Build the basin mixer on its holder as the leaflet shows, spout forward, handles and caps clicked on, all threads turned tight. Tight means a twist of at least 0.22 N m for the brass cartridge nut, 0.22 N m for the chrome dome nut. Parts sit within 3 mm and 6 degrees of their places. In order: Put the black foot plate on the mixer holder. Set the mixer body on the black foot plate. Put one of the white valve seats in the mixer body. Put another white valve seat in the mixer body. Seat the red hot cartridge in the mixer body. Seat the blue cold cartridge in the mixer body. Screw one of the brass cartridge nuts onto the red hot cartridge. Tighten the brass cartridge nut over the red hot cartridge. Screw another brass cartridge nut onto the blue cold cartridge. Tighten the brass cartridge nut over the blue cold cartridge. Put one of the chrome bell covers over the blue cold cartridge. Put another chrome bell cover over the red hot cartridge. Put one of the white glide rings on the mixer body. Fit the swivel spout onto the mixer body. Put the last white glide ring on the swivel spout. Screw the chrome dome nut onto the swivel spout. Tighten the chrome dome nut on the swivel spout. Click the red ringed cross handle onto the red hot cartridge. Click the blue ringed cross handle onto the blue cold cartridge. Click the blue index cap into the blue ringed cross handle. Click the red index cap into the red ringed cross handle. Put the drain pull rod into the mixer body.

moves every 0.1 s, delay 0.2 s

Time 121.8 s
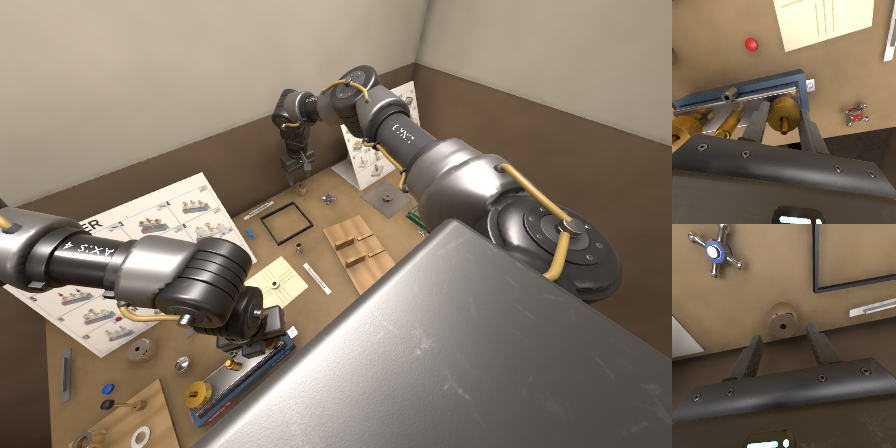C553 R464645412491599511424500435061e512553365 L462639273500600500599500517040e408543277

L500501499500560500500e501497500
L500501499500559500500
L499501499500559500500
L499501499500559500500
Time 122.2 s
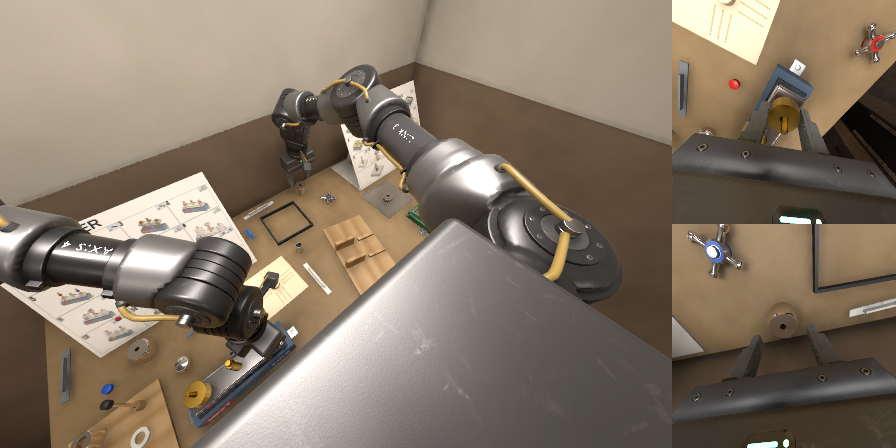C553 R464645412491599511424500435061e512552365 L462638273500600500579500438040e408542277

L499501499500559500500e502498500
L499501500500559500500
L499501500500560500500
L499501500500559500500
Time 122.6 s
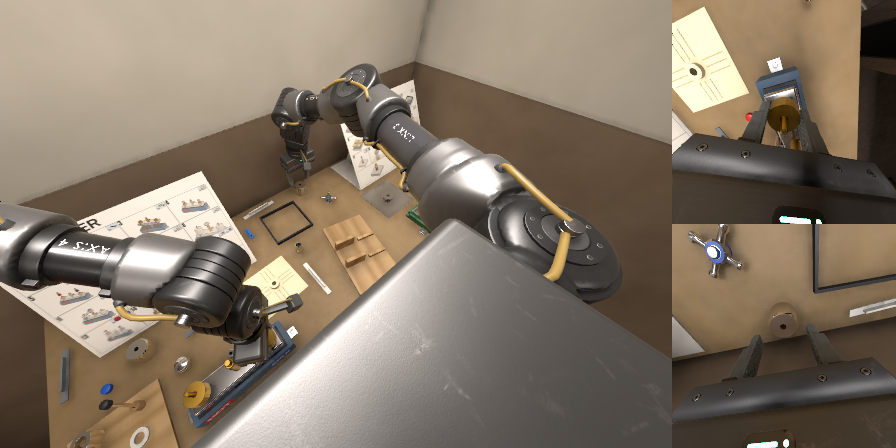C553 R464644412491599511424500435061e512552365 L462638273500600500509500400040e408541277

L499501500500560500500e501497500
L499501500500559500500
L499501500500559500500
L499501500500546500500
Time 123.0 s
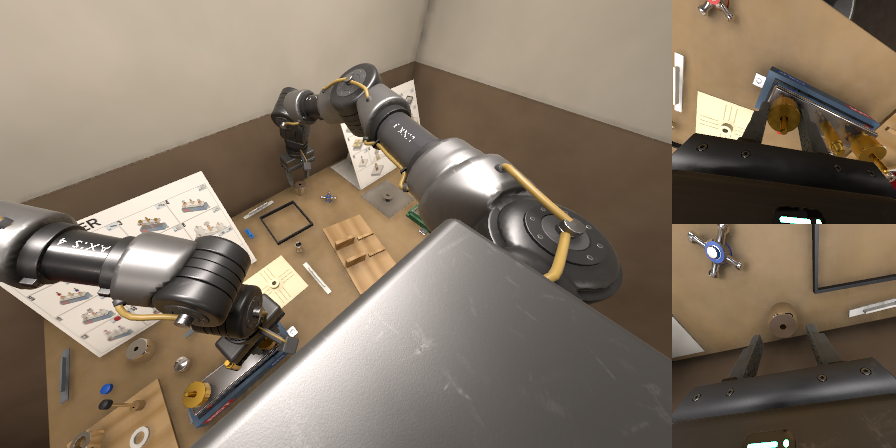C553 R464644412491599511424500435061e512552365 L462638273500600500432500426040e409540277

L500501500500525500500
hold
L500501500500501500500
hold
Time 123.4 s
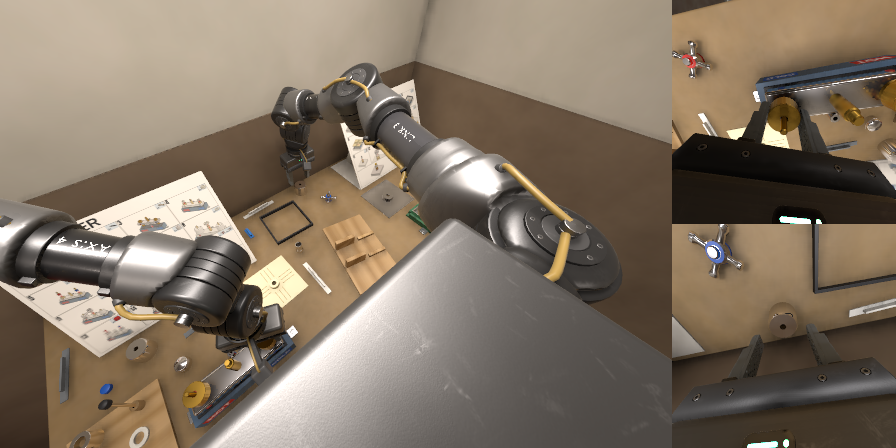C553 R464644412491599511424500435061e513552365 L462638273500600500405500470040e409539277

L500501500500500500510
L500501500500499500507
hold
hold
L500500500500496500500
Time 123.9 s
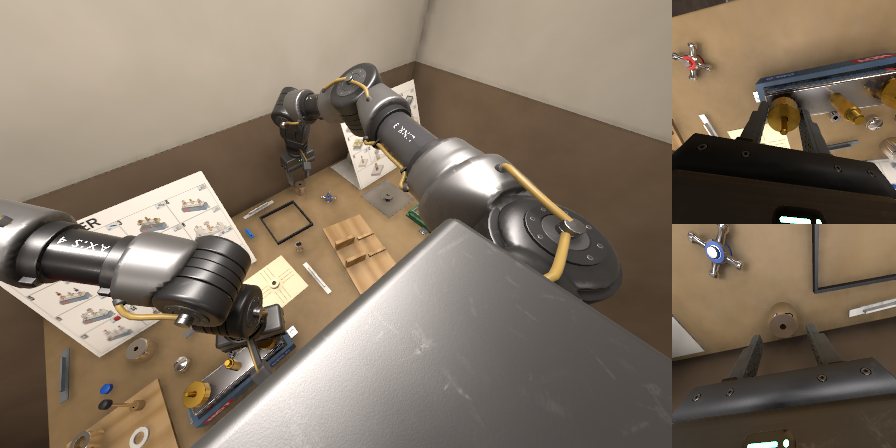C553 R464644412491599511424500435061e513552365 L462638273500600500404500471047e409539277

L500499500500476500500
L500499500500453500500e500499500
L500499499500439500500
L500500499500436500500
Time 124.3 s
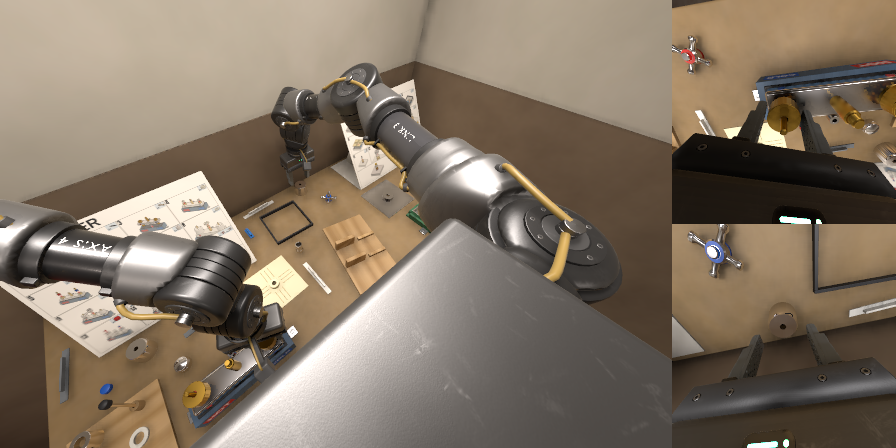C553 R464644412491599511424500435061e513552365 L462638273500600500409500459047e409540277

L500500499500436500500
L500500500500437500500
L500500500500436501500e501499501
L500500500500436501500
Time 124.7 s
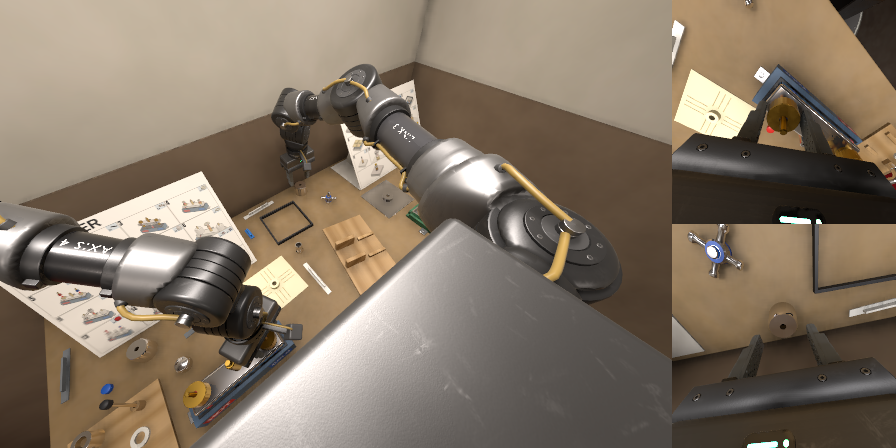C553 R464644412491599511424500435061e512552365 L462638273500600500472500404047e408541277

L500500500500436500500
L500500500500436500500
L499500500500437500500
L500500500500436500500e501500500
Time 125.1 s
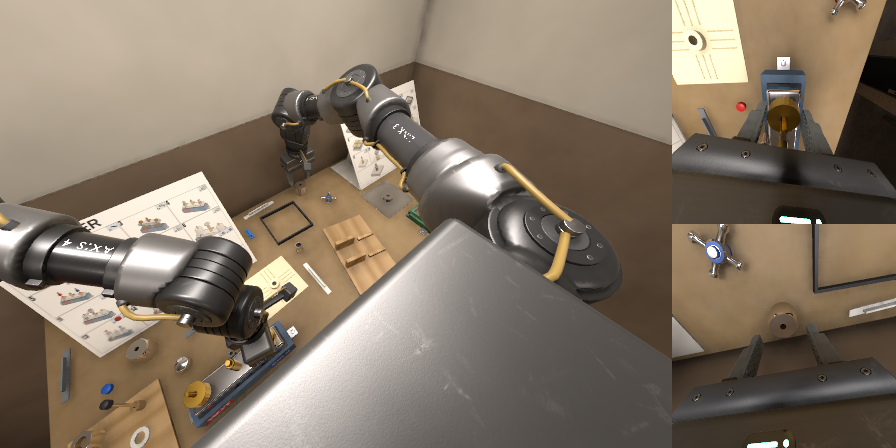C553 R464644412491599511424500435061e512552365 L462638273500600500557500418047e408541277

L500500500500436500500
L500499499500436501500
L500500499500436501500
L500500500500436500500
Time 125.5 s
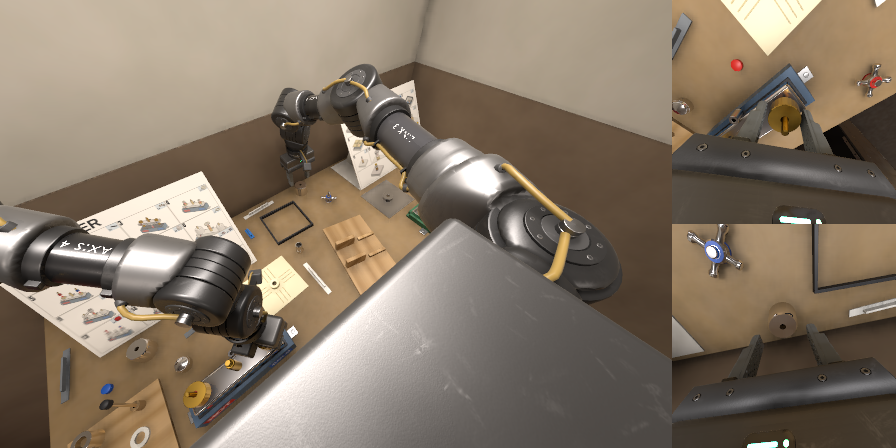C553 R464644412491599511424500435061e513552365 L462638273500600500600500493047e408542277

L500500500500436500500
L500500500500437500500e500500500
L500500500500436500500
L500500500500437500500
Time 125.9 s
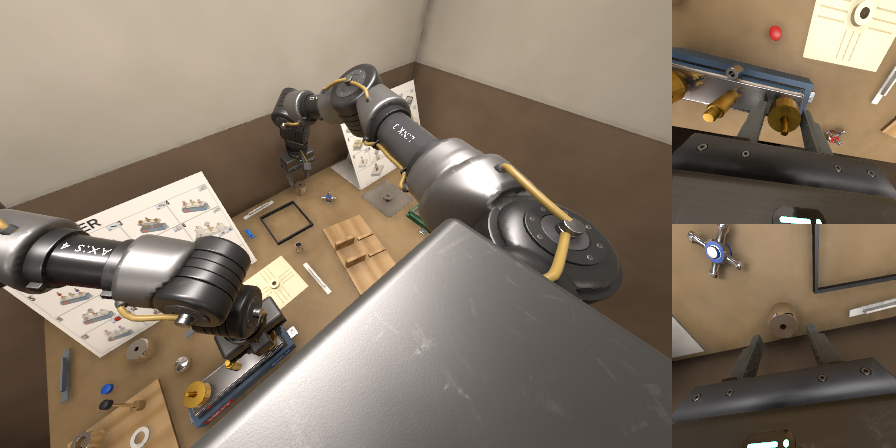C553 R464644412491599511424500435061e512552365 L462638273500600500568500573047e407544277

L501500499500448500500
L500500499500462500486
L500500500500479500500
hold
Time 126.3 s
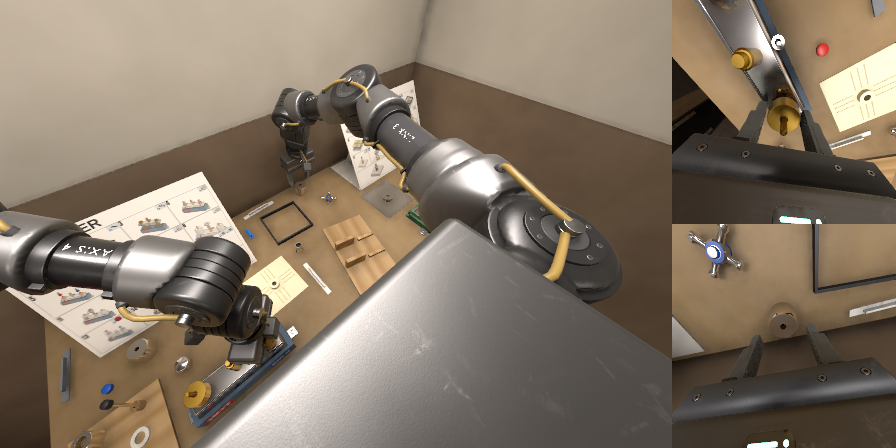C553 R464645412491599511424500435061e512553365 L462638273500600500492500600047e407545277

hold
L500500500500504500490
L500500500500523500490
L500501500500544500490e503497500
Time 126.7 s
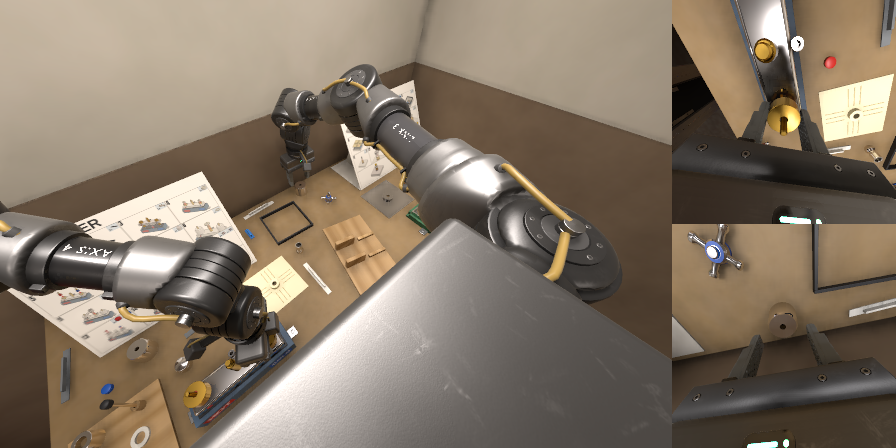C553 R464645412491599511424500435061e512553365 L462638273500600500474500596040e407545277

L500501500500556500500
L500501500500559500500
L500501500500559500500
L500501499500559500500
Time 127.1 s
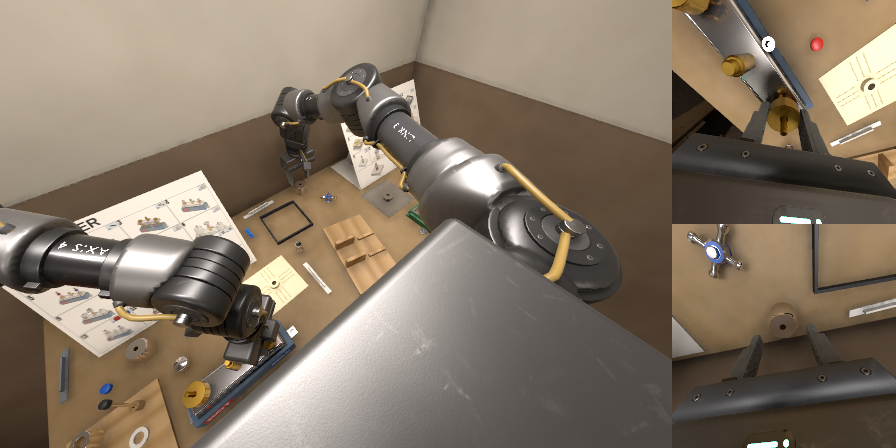C553 R464644412491599510424500435061e513552365 L462637273500600500523500597040e407543277

L500501499500559500500e502497501
L500501499500559500500
L500501499500560500500
L500501499500560500500
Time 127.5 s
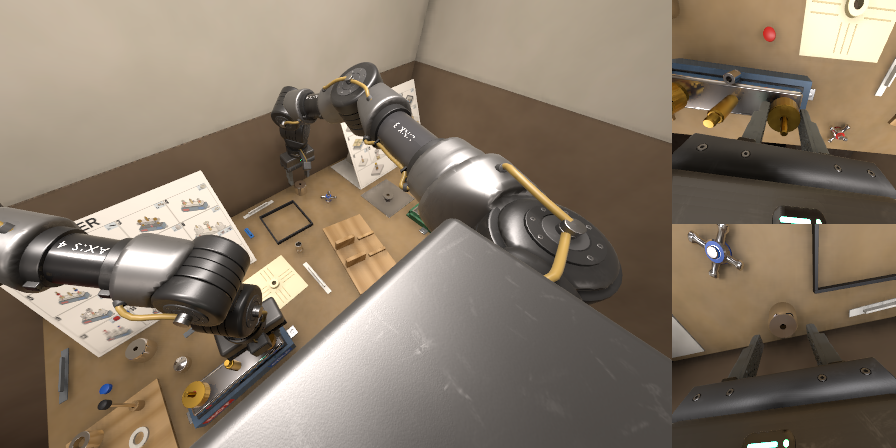C553 R464644412491599510424500435061e513552365 L462638273500600500587500549040e408543277

L500501499500559500500e503496501
L500501499500559500500
L500501499500559500500
L499501499500560500500
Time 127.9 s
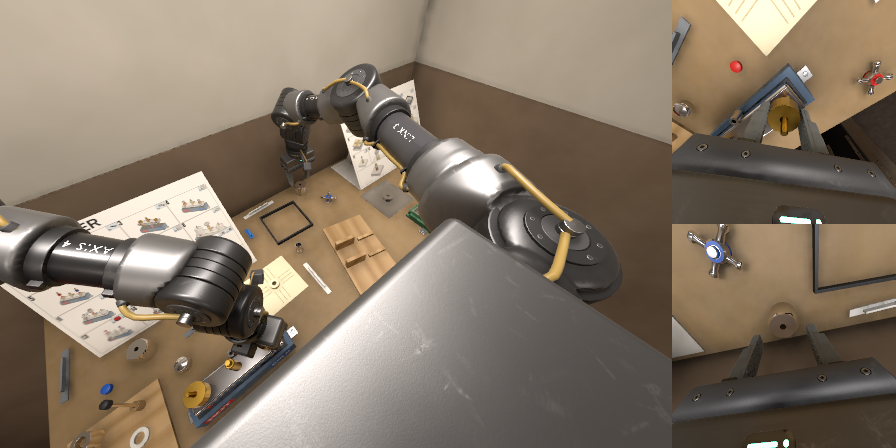C553 R464644412491599510424500435061e513552365 L462638273500600500595500469040e408542277

L499501499500560500500
L499501499500559500500
L499501499500559500500e500498500
L499501500500560500500
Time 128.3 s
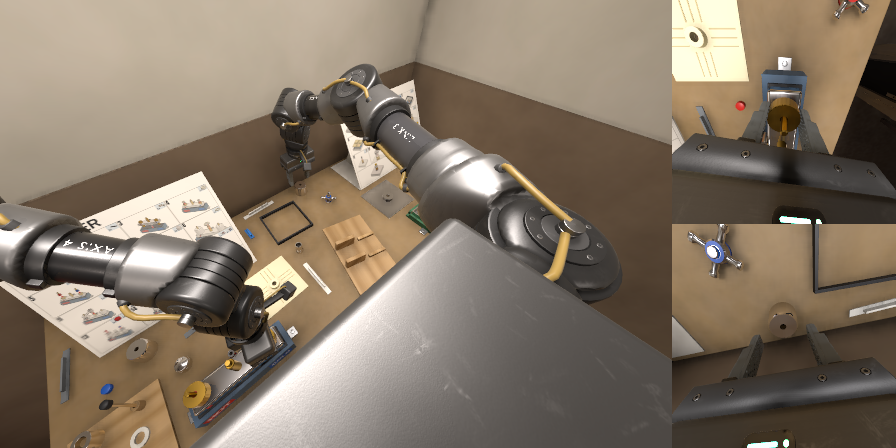C553 R464644412491599510424500435061e512552365 L462638273500600500541500409040e409541277

L499501500500560500500
L499501500500559500500e500498500
L499501500500559500500
L499501500500556500500
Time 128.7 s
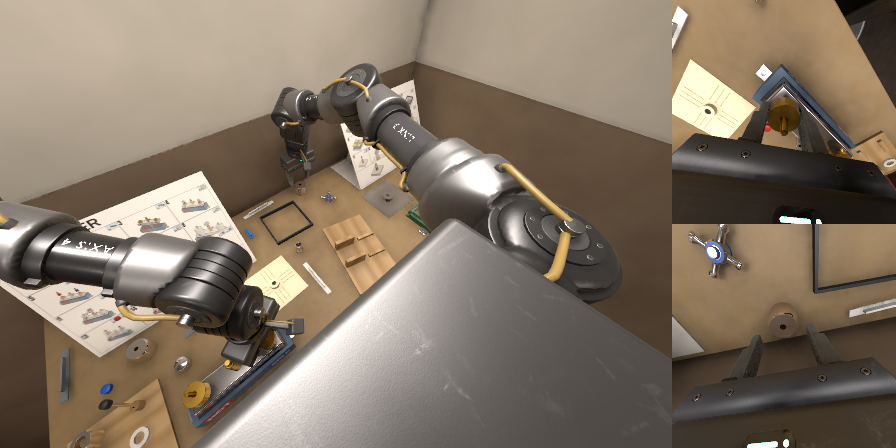C553 R464644412491599511424500435061e512552365 L462638273500600500461500408040e409540277

L499501500500537500500
hold
hold
hold
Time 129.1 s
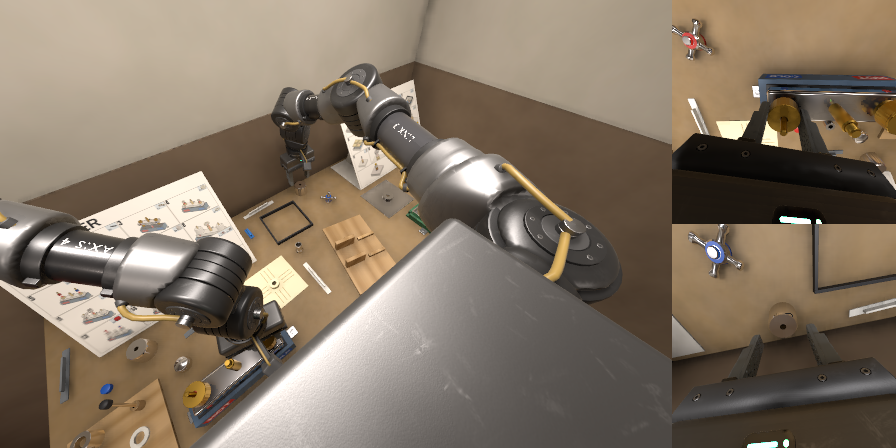C553 R464644412491599511424500435061e512552365 L462638273500600500410500456040e409540277

L500501500500500500510
L500501500500500500507
hold
hold
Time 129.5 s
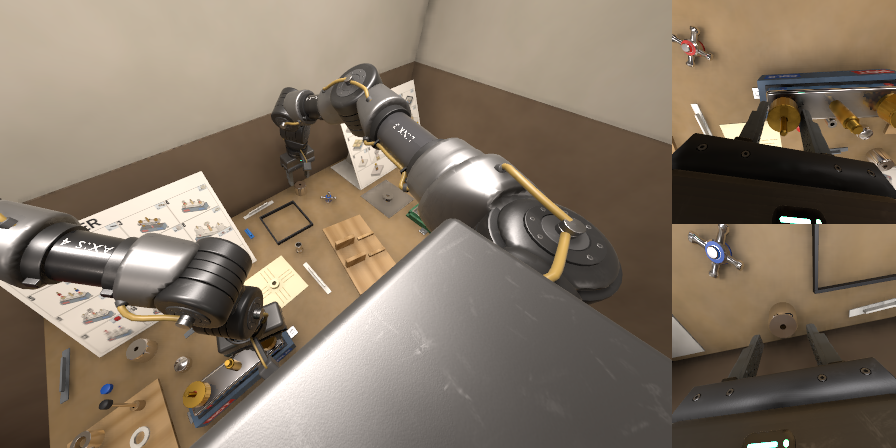C553 R464644412491599511424500435061e512552365 L462638273500600500409500458050e409540277

L500499500500486500500
L500499500500463500500e500498500
L500499500500444500500
L500499500500438500500
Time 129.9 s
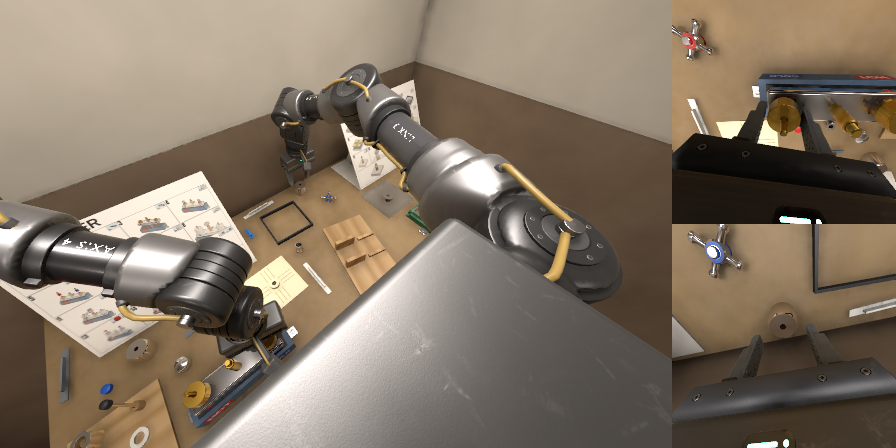C553 R464644412491599511424500435061e512552365 L462638273500600500416500446047e409540277

L500500499500436500500
L500500499500436500500
L500500500500436500500e500500500
L500500500500436500500
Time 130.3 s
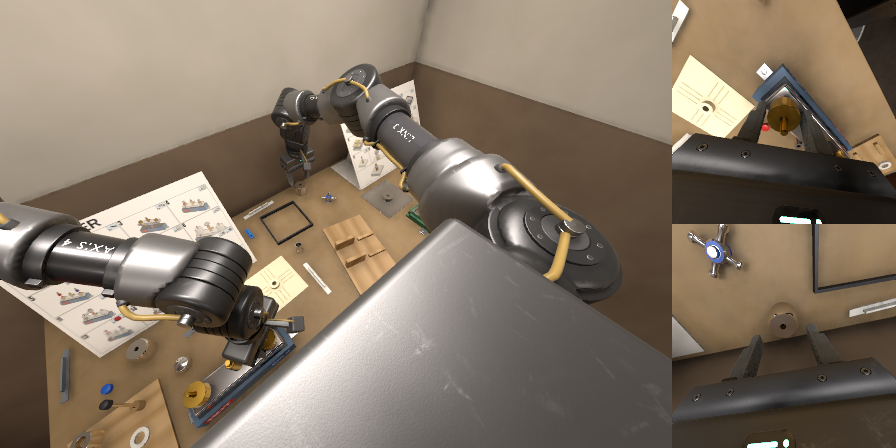C553 R464644412491599511424500435061e512552365 L462638273500600500486500401047e409541277

L499500500500437500500
L500500500500437500500
L500500500500436500500
L500500500500436500500e502499500
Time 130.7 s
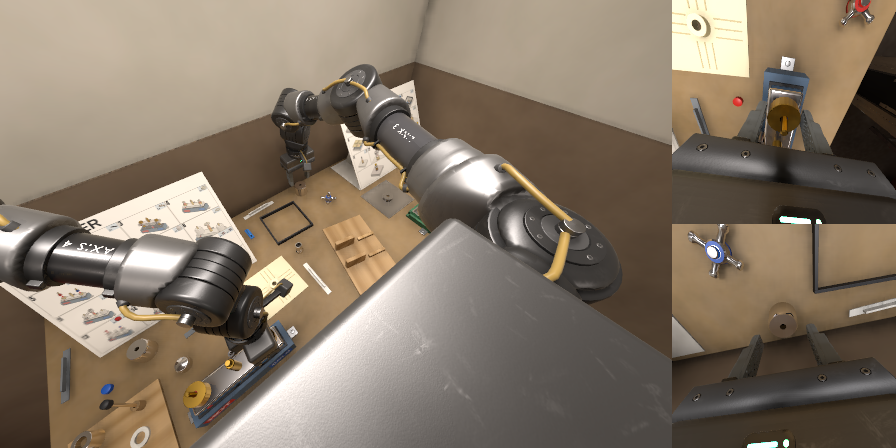C553 R464645412491599511424500435061e512553365 L462639273500600500568500426047e408542277

L500500499500436501500
L500499499500436501500
L500500500500436500500
L500500500500436500500
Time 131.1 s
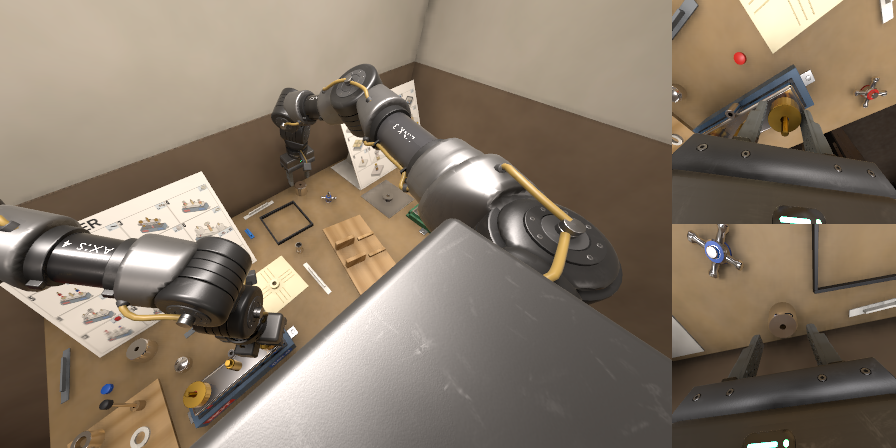C553 R464644412491599511424500435061e512552365 L462639273500600500600500507047e408542277

L500500500500436500500
L500500500500437500500
L500500500500436500500e501499500
L500500500500436500500
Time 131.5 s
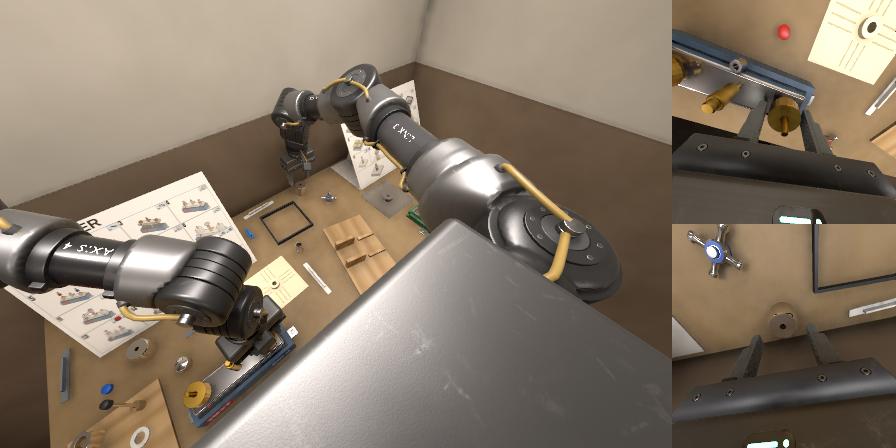C553 R464644412491599511424500435061e513552365 L462638273500600500557500582047e408544277

L500500500500443500500
L500500499500455500500
L500499499500471500486
L500500500500486500500
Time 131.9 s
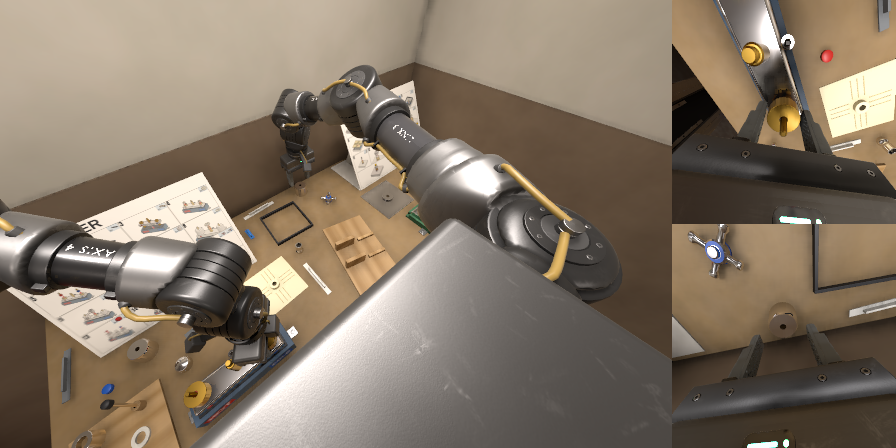C553 R464645412491599511424500435061e512553365 L462639273500600500479500598047e407545277

L500500500
hold
L500500500500513500490
L500501500500535500490
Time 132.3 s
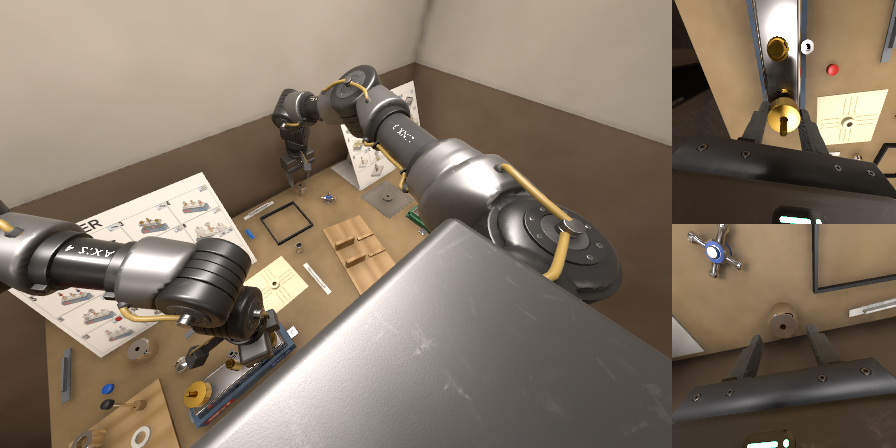C553 R464645412491599511424500435061e512553365 L462639273500600500460500592040e407545277

L500501500500552500500
L500501500500558500500
L500501500500559500500e503498500
L500501500500559500500
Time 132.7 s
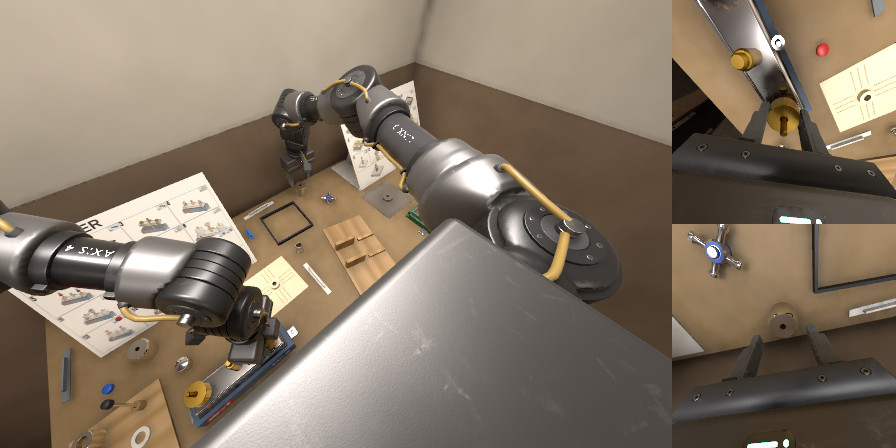C553 R464645412491599511424500435061e512553365 L462639273500600500510500599040e407545277

L500501499500559500500
L500501499500559500500
L500501499500559500500e502497501
L500501499500559500500
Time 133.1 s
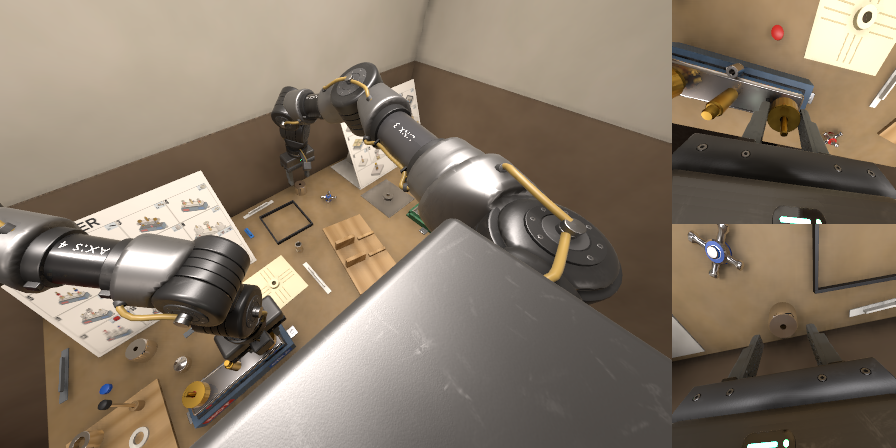C553 R464644412491599510424500435061e513552365 L462638273500600500580500560040e407543276

L500501499500559500500
L500501499500560500500
L500501499500560500500e503496501
L499501499500559500500
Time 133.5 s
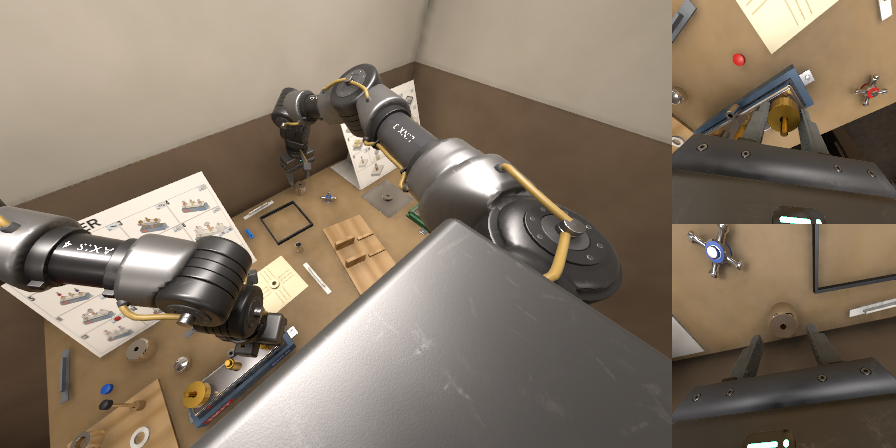C553 R464644412491599511424500435061e512552365 L462638273500600500598500483040e408543277

L499501499500558500500
L499501499500559500500
L499501499500559500500
L499501499500559500500
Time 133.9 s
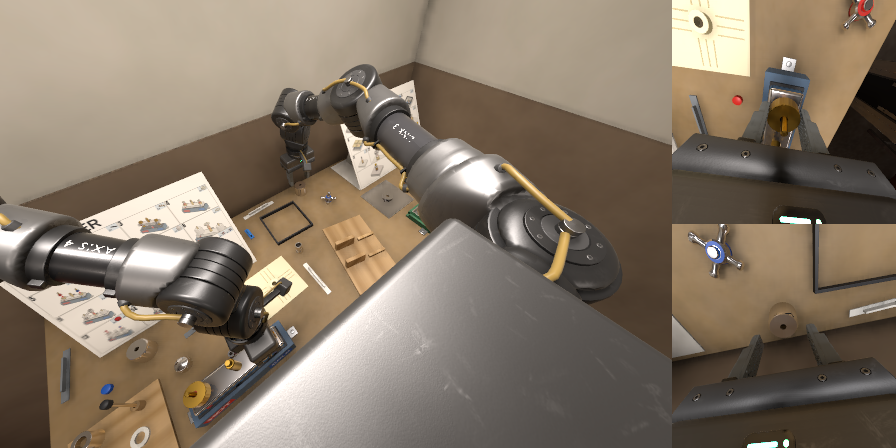C553 R464645412491599511424500435061e512553365 L462639273500600500554500416040e409542277

L499501499500559500500e501497500
L499501500500559500500
L499501500500559500500
L499501500500560500500
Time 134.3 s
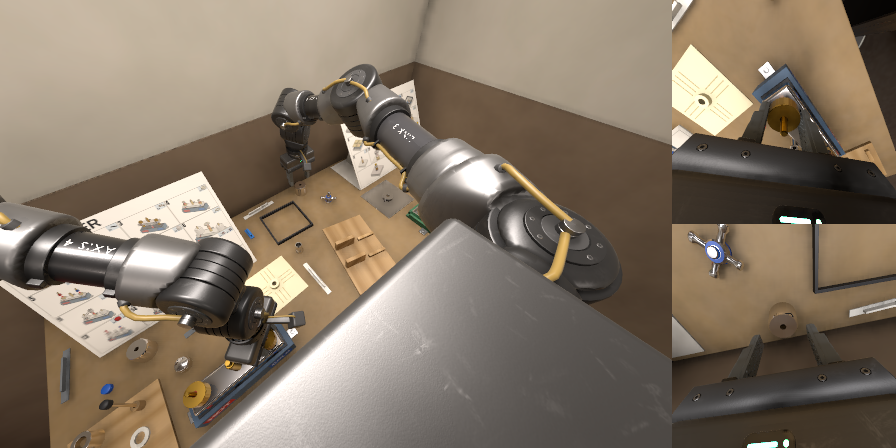C553 R464644412491599511424500435061e512552365 L462639273500600500475500403040e409541277

L499501500500548500500
L500501500500526500500
hold
L500501499500504500500
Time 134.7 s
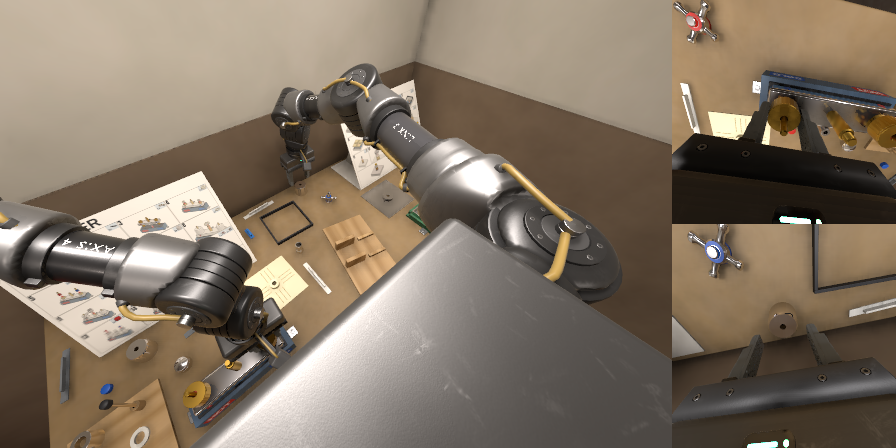C553 R464644412491599511424500435061e512552365 L462639273500600500419500442039e409540277

hold
R500501500
R500506501
R499512501
R499521500
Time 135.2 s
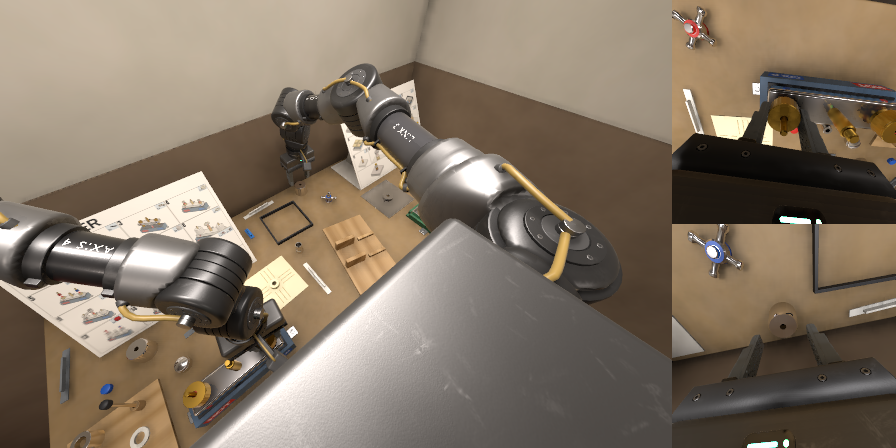C553 R464644412491599510424500435061e512552365 L462639273500600500417500444039e409540277

R500525500
R500522500
R500514500
R500507500
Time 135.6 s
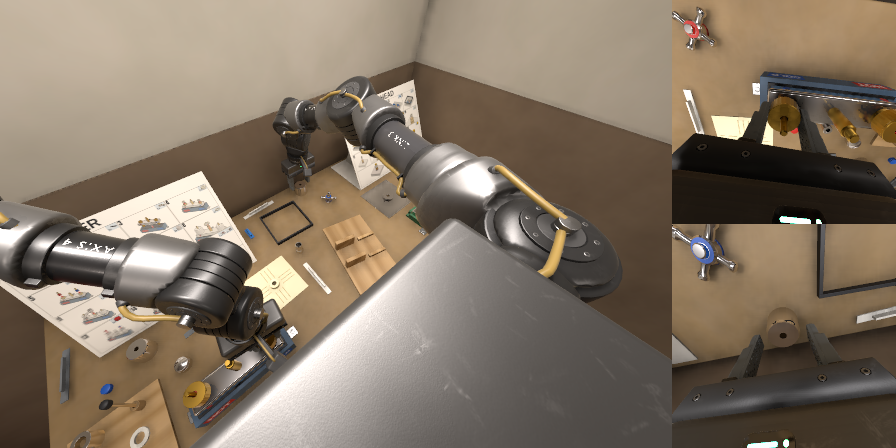C553 R464652412491599510424500435061e510558364 L462639273500600500417500444039e409540277

hold
hold
hold
R500500500500500500479 L500501499499501500511
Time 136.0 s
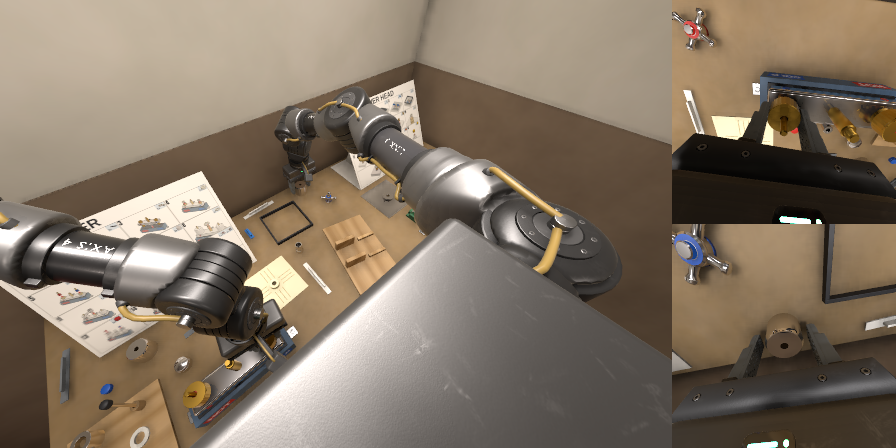C553 R464656413491599510424500435061e509561363 L462639273500600500417500445039e409540277

hold
L500501500
hold
hold
hold
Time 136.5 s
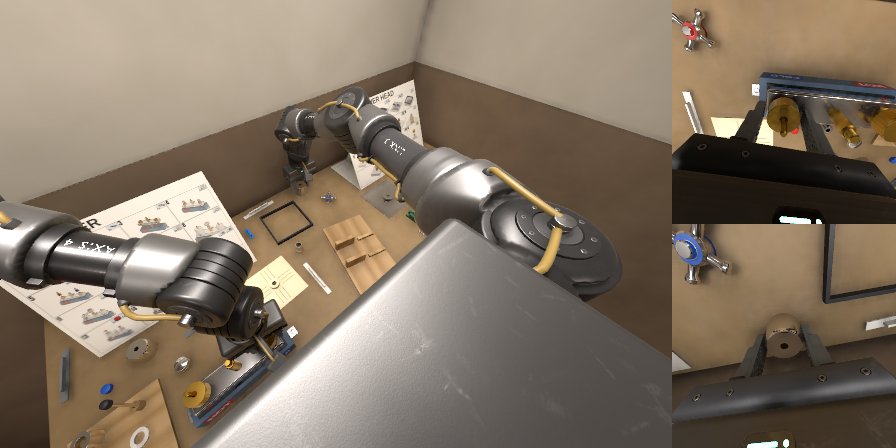C553 R464656413491599510424500435047e509561363 L462639273500600500416500445050e409540277

R499495499500500500490 L500495500
R499487499500500500490 L500487500
R499474497500499501490 L500475500
R498461493500497500500 L500462499
R496457483500494500500 L496461500500497500500
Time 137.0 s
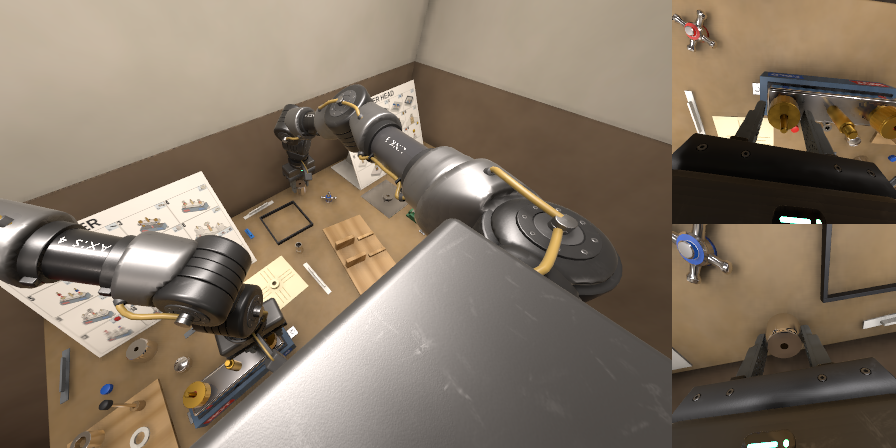C553 R464654412491599510424500435047e510560363 L462637273500600499416500445050e409538277

R491462469500489500500 L490471503500493500500
R488473458500486500500e517471504 L481483505500488500500
R485483452499483499500 L475488508500484500500
R485489450499482499500 L472490509500482500500
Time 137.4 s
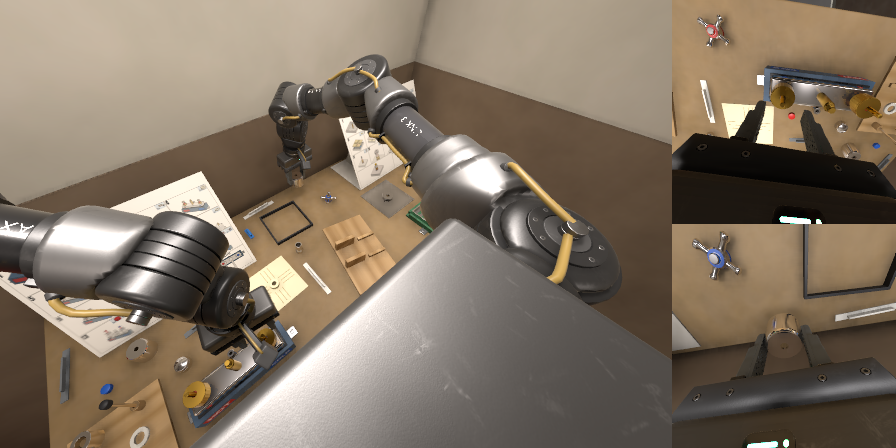C553 R462639406490599510430500429047e516548366 L460623274500600500419500442050e406526273

R485491448499481500500 L471490509500481500500
R485491448499482500500 L471490509500481500500
R485491448500482500500e493487496 L472489509500481500500
R485491450500482500500 L473490508500482500500
